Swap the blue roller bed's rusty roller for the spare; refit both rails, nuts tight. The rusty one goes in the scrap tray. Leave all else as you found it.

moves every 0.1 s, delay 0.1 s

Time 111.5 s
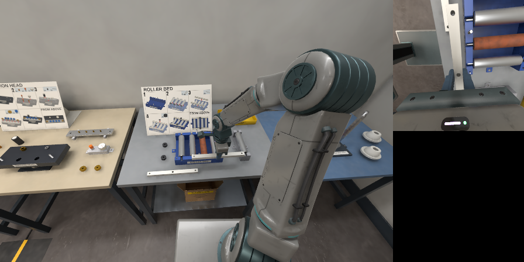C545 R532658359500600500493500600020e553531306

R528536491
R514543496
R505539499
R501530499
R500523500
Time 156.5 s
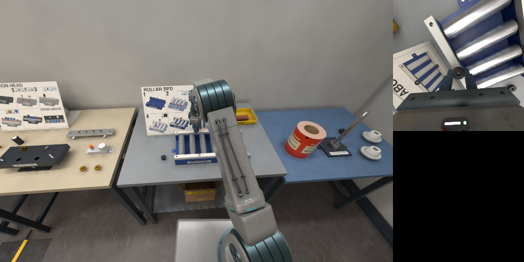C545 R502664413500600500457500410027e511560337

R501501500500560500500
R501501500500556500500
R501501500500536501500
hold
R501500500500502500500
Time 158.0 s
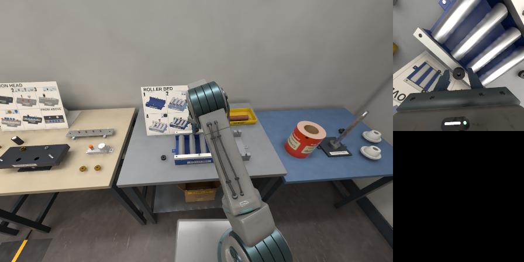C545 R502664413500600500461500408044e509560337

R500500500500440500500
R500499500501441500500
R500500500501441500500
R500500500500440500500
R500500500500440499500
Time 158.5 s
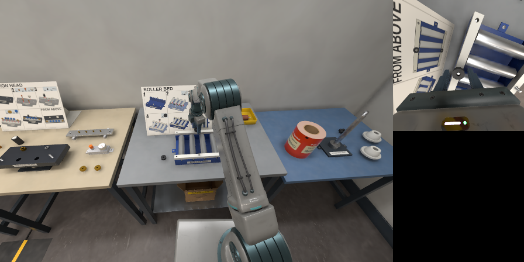C545 R501664413500600500564500423044e518559339

R500500500500441499500
R500500500500441500500
R500500500500440500500
R501500500500440500500
R500500499500441499500
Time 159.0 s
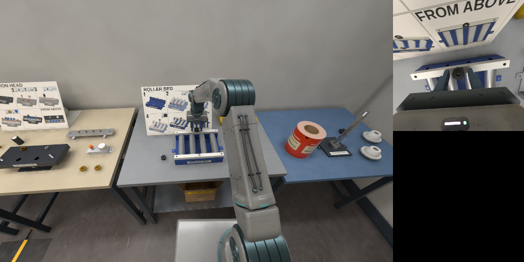C545 R502664413500600500598500521044e527560341

R500500500500441499500
R500500500500440500500
R500499500500440500500
R500500500500441500500
R500500500501441499500
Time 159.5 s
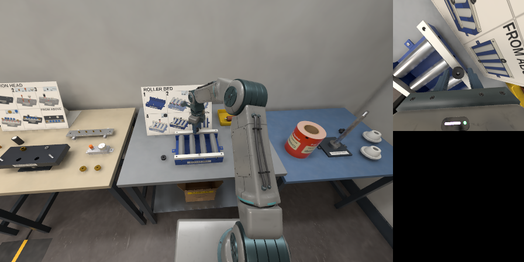C545 R501664413500600500527500596044e536562344

R500500500501440499500
R500500499500440500500
R500500500500441500500
R501500500500441499500
R500500500500440499500
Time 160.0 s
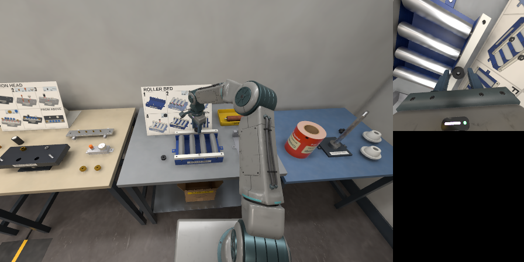C545 R501664413500600500427500569044e544566346

R500500500500440500500
R500500500500441500500e520514506
R500500499500441500500
R500500500500444500500e516515505
R500500500500464500500
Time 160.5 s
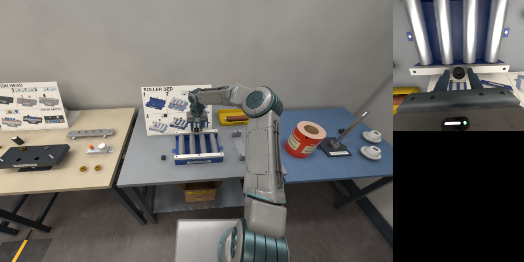C545 R501664413500600500405500469044e553573349

hold
hold
R500500500500500500500
hold
R500500500
R499500500500501500460
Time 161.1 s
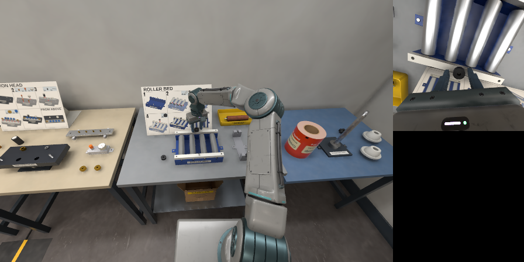C545 R501664413500600500409500458044e554573349

R500500500500502500460
R500500500500507500460
R501500500500526500490
R501500500500547500490
R501500500500558500490
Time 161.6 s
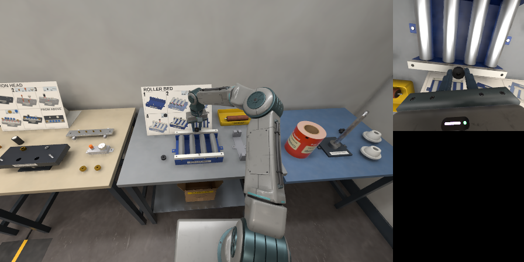C545 R501664413500600500400500493029e551571348

R500500500500560501500
R500500500500560501500e488490496
R500500500500560501500
R500500500500560501500
R500500500500559501500
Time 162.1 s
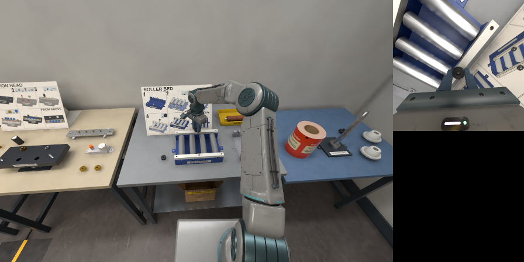C545 R501664413500600500448500585029e544566346

R500500500500559501500
R500500500500560500500
R500500500500560500500
R500500500500560500500
R500500500500559500500
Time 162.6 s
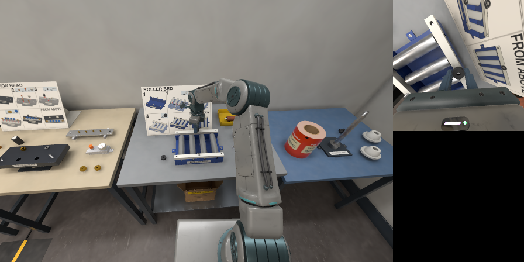C545 R501664413500600500552500586029e535562343

R500500500500559500500e486495496
R500500500500560500500
R500500500500560501500
R500500500500560501500
R500500500500560501500
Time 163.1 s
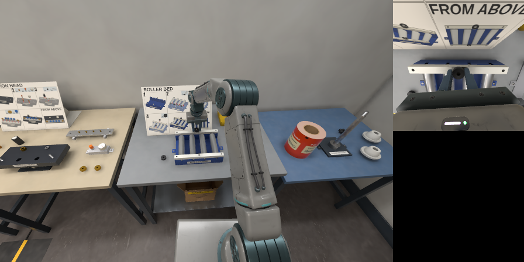C545 R501664413500600500600500494029e526559341

R500500500500560501500
R500500500500559501500
R500500500500559501500
R500500500500560501500
R500500500500560501500
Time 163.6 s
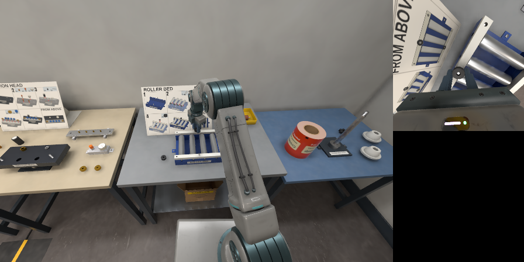C545 R501664413500600500541500409029e516559339

R500500500500559501500
R501500500500559500500
R501500500500560500500
R501500500500560500500
R501500500500560500500
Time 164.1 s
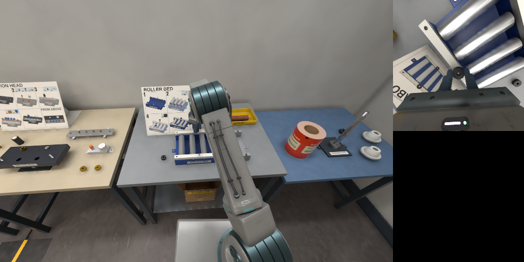C545 R502664413500600500438500422029e507561336

R501500500500560500500
R500501500499555500500
R500500500500535500500
R500500500500514500500
hold
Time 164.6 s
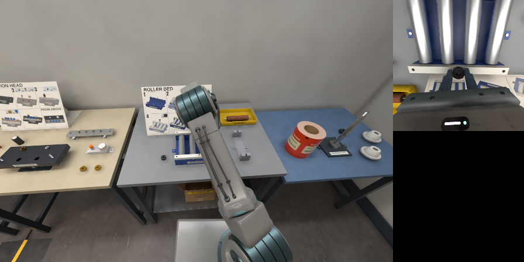C545 R501664413500600500401500485029e500563335

hold
R501500500500498500516
R501500500500492500500
R500500500500473500500
R500500500500453500500
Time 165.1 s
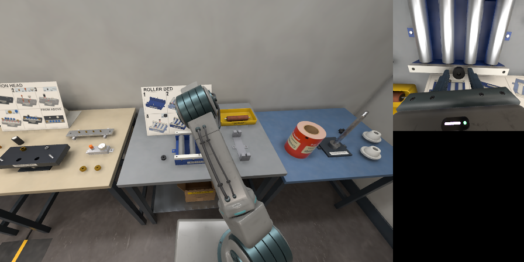C545 R502664413500600500405500469045e501563335

R500500500500442500500
R500500500500440500500
R500500500500440500500
R500500500500441500500
R500499500500441500500
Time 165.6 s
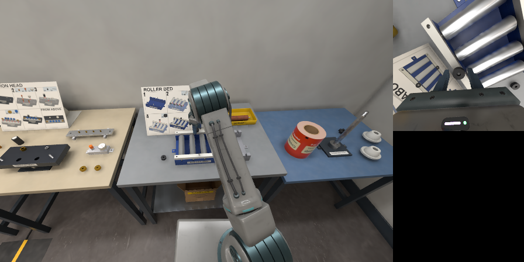C545 R502664413500600500471500404045e509561337

R500499500501440500500
R500499500501440500500
R500500499500440500500
R500500499500441499500
R500500500500441499500
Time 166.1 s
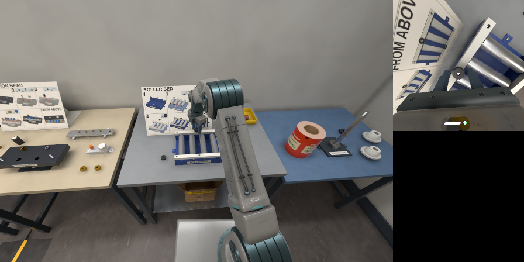C545 R502664413500600500579500438045e519559339

R500500500500440500500
R500500500500440500500
R500500500500441499500
R500500500500441499500
R500500500500440500500
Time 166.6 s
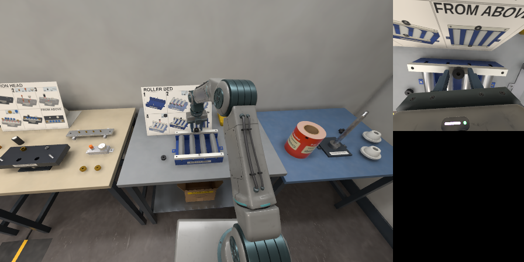C545 R501664413500600500595500531045e527560341

R501500500500440500500
R500500500500441499500
R500500500500441499500e520507505
R500500500500440500500
R501500500500440500500
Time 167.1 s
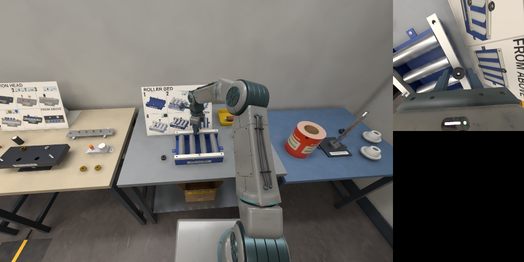C545 R501664413500600500516500599045e536562344

R500500500500441500500
R500500500501441500500
R501500500501441500500
R500501499500440499500
R499500500500440499500
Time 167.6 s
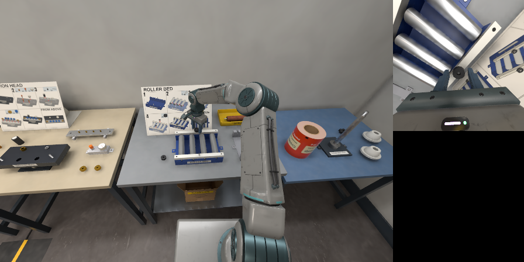C545 R501664413500600500414500551045e546567347

R500500500500440500500
R501500500500441500500
R500501500500445500500
R500500500500465500500
R500500500500486500500
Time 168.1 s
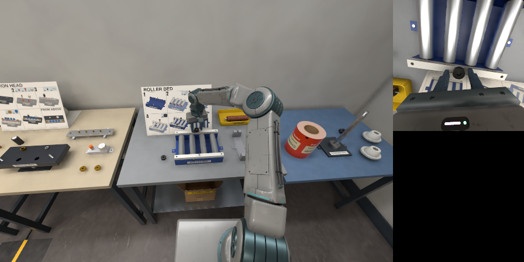C545 R501664413500600500407500463045e552572348

hold
hold
R500500500500502500460
R500500499500507500460e501501500
R500500499500527500460
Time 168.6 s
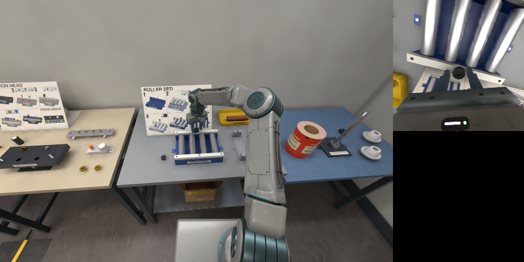C545 R501664413500600500409500459030e553573349

R501500500500548500490
R500500500500558500490
R500500500500560501490
R500500500500560501500
R500500500500560501500
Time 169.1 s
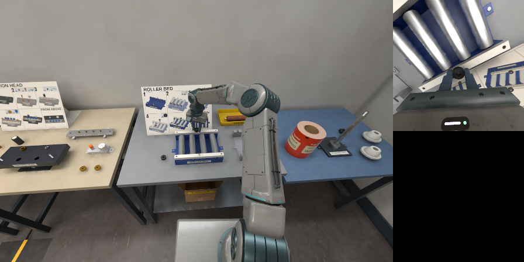C545 R501664413500600500411500546029e547568347

R500500500500559501500
R500500500500559500500
R500500500500560500500
R500500500500560500500e486493496
R500500500500560500500
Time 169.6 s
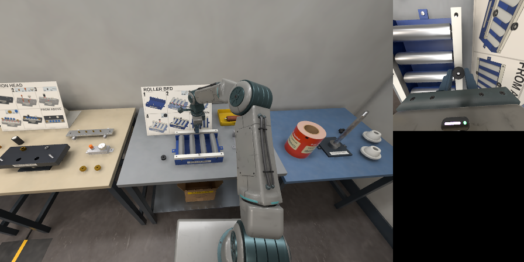C545 R501664413500600500511500599029e538563344

R500500500500560501500
R500500500500560501500
R500500500500559500500
R500500500500559500500
R500500500500560501500
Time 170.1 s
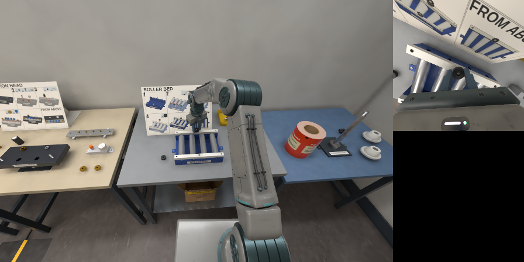C545 R501665413500600500588500547029e530560342

R500500500500560501500
R500500500500560501500
R500500500500560501500
R500500500500559501500
R500500500500559501500
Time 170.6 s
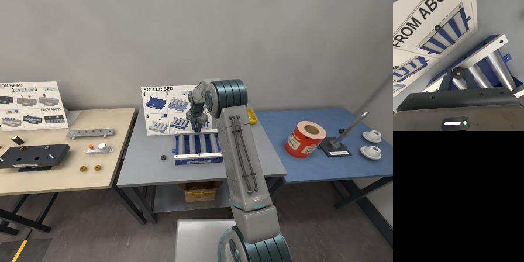C545 R501665413501600500582500443029e520559340

R500500500500560501500
R500500500500560501500
R500500500500559501500
R500500500500559500500
R501500500500560500500
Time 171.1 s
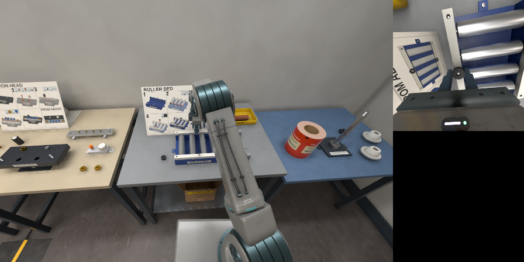C545 R501664413500600500488500401029e511560338

R501500500500560500500e486504497
R501500500499560500500
R500500500499560500500
R500500500500555500500
R500500500500535500500
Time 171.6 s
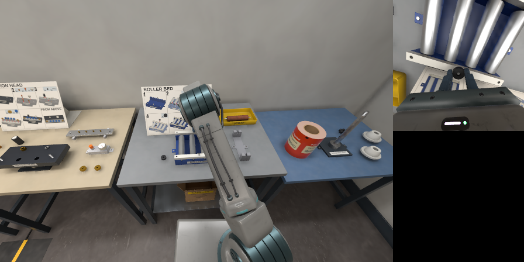C545 R502664413500600500406500465029e503562336

R500500500500514500500
hold
hold
R500500500500498500516
R500500500500492500500
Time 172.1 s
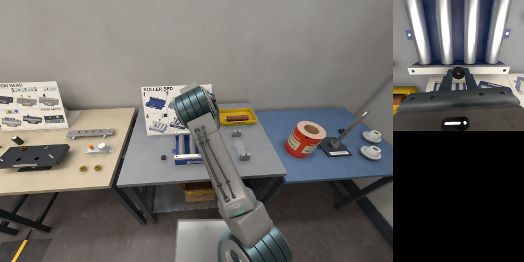C545 R501664413500600500401500485038e500563335

R500500500500473500500
R501500500500453500500
R501499500500442500500
R500499500500440500500
R500499500501440500500
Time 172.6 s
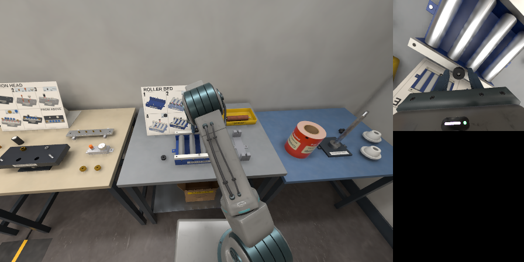C545 R501664413500600500434500425045e505562336

R500500500501441500500
R500500499500441500500
R500500500500440500500
R500500500500440500500
R500500500500441499500
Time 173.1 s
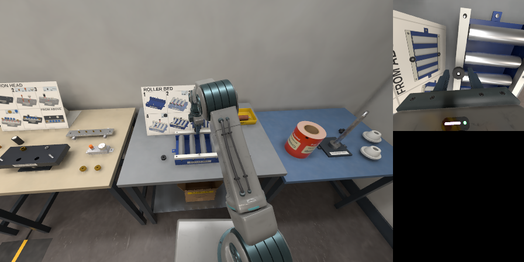C545 R501664413500600500546500411045e516559339

R500500500500441499500
R500500500500440500500
R501500500500440500500
R500500500500440500500
R500500499500441499500
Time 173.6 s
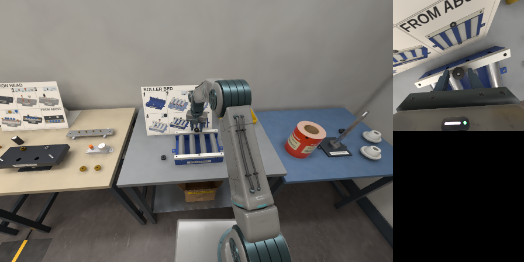C545 R501664413500600500600500499045e525560341

R500500500500441499500
R500500500500440500500e521504505
R500500500500440500500
R501500500500441500500
R500500499500441500500
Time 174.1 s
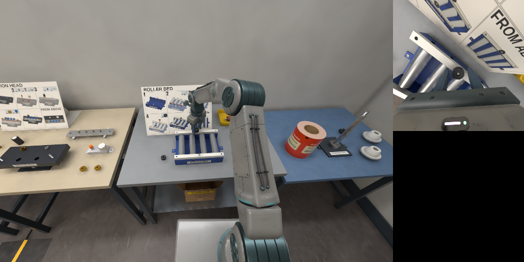C545 R501665413500600500556500583045e533561343

R500500500500441500500
R500500500501440499500
R500500500501440499500
R500500500500440500500
R501500500500441500500
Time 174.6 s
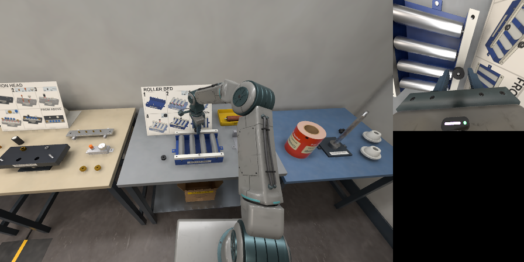C545 R501665413500600500453500588045e541564345

R501500500500441500500e518511505
R500500500500440499500
R500500500500440499500
R500500500500441500500
R500500500500445500500
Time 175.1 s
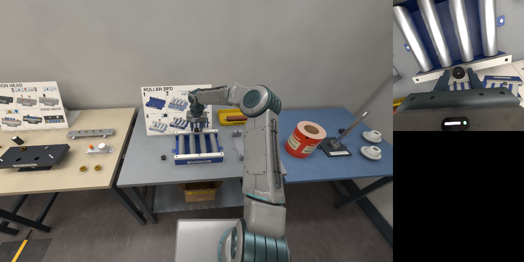C545 R501665413500600500401500488045e551571348

R501500500500465500500
R499500500500486500500
hold
hold
R501500500500502500460
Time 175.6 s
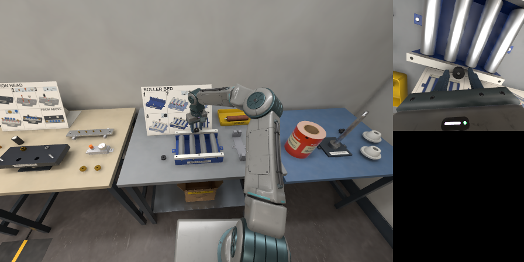C545 R501665413500600500410500457045e553573349

R501500500500507500460
R500500499500527500460e497496498
R500500500500547500490
R500500500500556500490
R500500500500558500490
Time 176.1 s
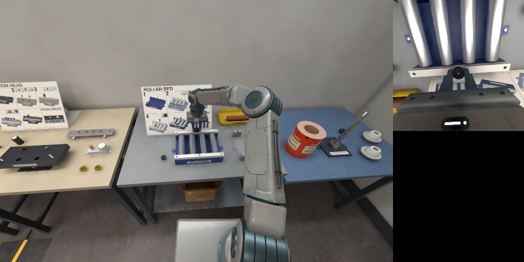C545 R501665413500600500401500514027e549570348

R500500500500558501500
R500500500500558501500
R500500500500559501500
R500500500500559501500
R500500500500558500500
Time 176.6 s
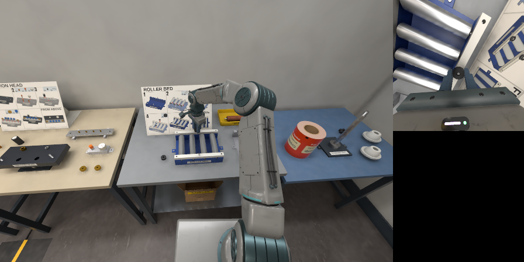C545 R501665413500600500464500593027e541565345

R500500500500558500500
R500500500500558500500e487494496
R500500500500558500500
R500500500500559501500
R500500500500559501500
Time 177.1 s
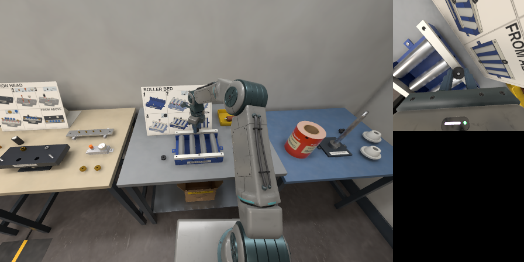C545 R501665413500600500555500583027e535562344

R500500500500558500500
R500500500500558500500
R500500500500558501500
R500500500500558501500
R500500500500558501500
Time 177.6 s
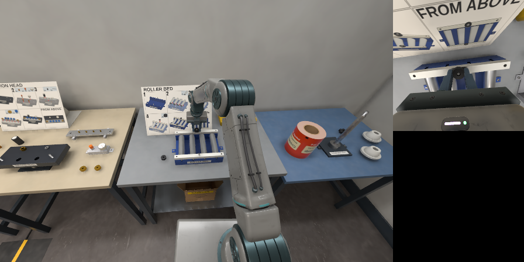C545 R501665413500600500600500492027e526560341

R500500500500559501500
R500500500500559501500
R500500500500558501500
R500500500500558501500
R500500500500558501500
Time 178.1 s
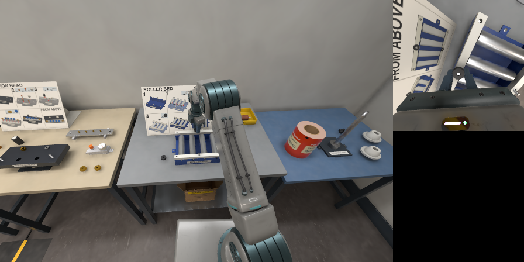C545 R501665413501600500531500405027e514560338

R500500500500558501500
R500500500500558501500
R500500500500558501500
R500500500500557500500
R500500500500552500500
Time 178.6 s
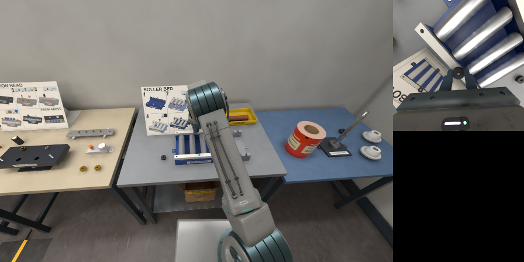C545 R501665413500600500433500426027e505562336

R500500500500545500500
R500500500500536500500
R500500500500528500500
R500500500500517500500
hold
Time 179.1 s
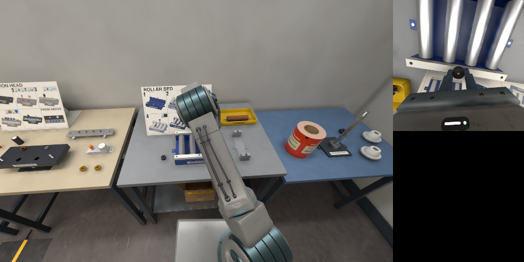C545 R501665413500600500404500472028e500563335

hold
R500500499500503500520
hold
hold
R501500500
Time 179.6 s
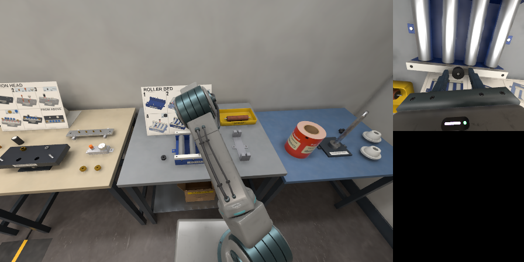C545 R501665413500600501403500475048e500563335

hold
R500495500
R500490500
R500485500
R500483499500497500500
R495486496500481500500
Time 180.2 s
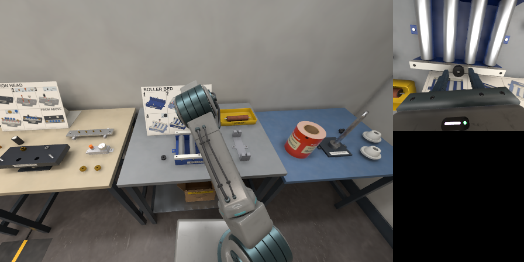C545 R501661413500600500403500475048e500562334

R490491492500463500503e510488495
R483495486500452500500
R477496480500448500500
R471498476500446499500
R468500474500446499500
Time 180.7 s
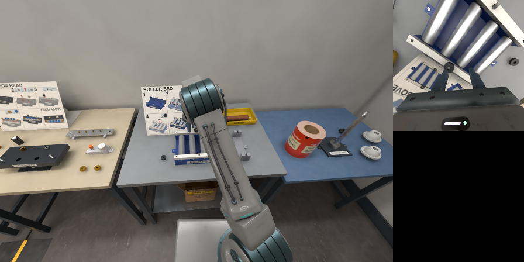C545 R495656407500600500438500422051e503555330

R468500474500446500500
R468499474500446500500
R469500473500446500500
R468500473500446500500
R468500474500446500500
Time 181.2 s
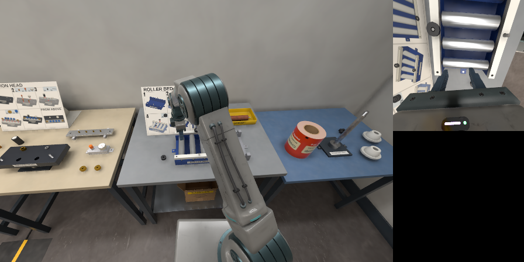C545 R476656392500600500541500409051e504548323

R468500474500446500500
R469501474500446500500
R470502475500447499500
R475510479500447499500
R480520483500449500500
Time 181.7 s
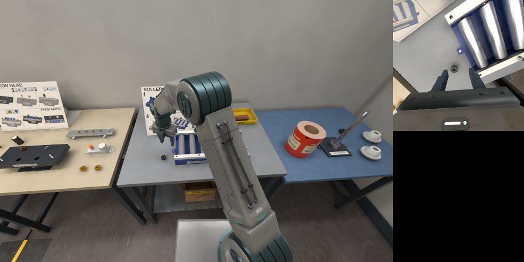C545 R461657380500600501597500474051e504547321

R489525490500458500500
R495523495500470500500
R497514498500484500500
R500506500
hold
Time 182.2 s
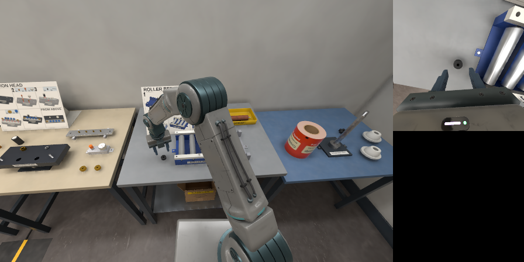C545 R455667375500600500592500540051e503552326

hold
R500508500
R500518500
R500526500
R500528500e496516513
